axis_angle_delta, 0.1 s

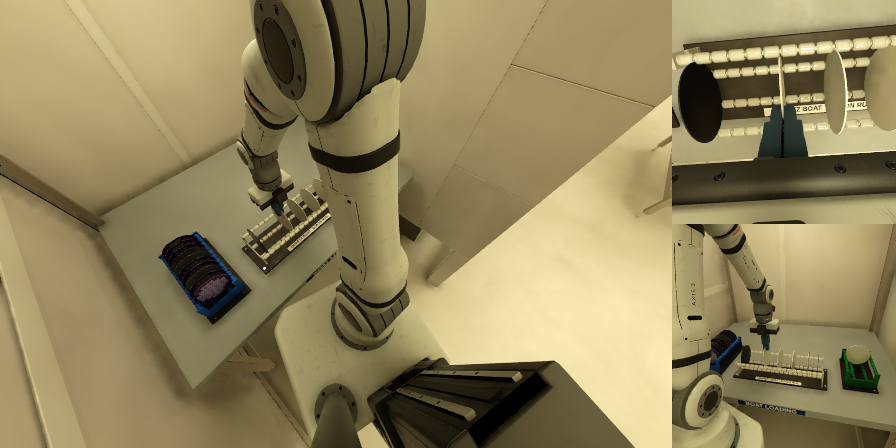R 422 83 137, 0 0 -100, 34 -94 -1, 0. Camera -14 118 682, 48 -25 -84, -46 -89 0

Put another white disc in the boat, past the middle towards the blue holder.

position: 0.0 0.0 -0.6; gripper: 0.0
